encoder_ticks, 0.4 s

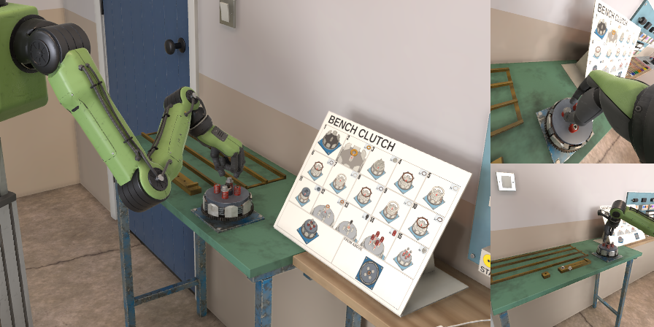R joints -3 36 126 -107 87, 412 -375 111, 17 4 -98, 24 -97 0, 11, tips 15 28 124, 15 66 125, 7 43 74, -10 41 66. Torso joints 714. Base. Camera -976 -1258 844, 79 47 -40, 52 -86 1
2014,2453,3476,834,3032,11,15,28,124,15,66,125,7,43,74,-10,41,66,714,0,0,2048

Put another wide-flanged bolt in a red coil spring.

2070,2441,3462,770,2887,11,14,28,125,15,66,125,7,43,74,-10,41,65,714,0,0,2048
